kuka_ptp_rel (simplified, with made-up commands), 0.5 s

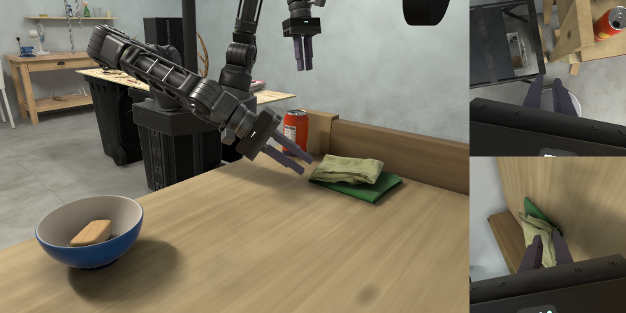R joints 63 56 61 89 -29 20 38, 713 -292 47, 72 45 -53, -45 -29 -85, 21. L joints -70 14 -45 104 -10 60 6, 481 45 213, 24 -9 -97, -38 -93 0, 20. Torso joints 595. Camera 1108 -916 339, -65 67 -36, 72 70 0

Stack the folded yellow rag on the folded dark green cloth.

R: PTP_REL {A1 9.62, A2 13.04, A3 14.90, A4 -10.76, A5 1.18, A6 16.00, A7 -16.74}
R: GRIP(79.7)
L: PTP_REL {A1 0.08, A2 0.04, A3 0.00, A4 -0.08, A5 0.07, A6 0.03, A7 -0.11}
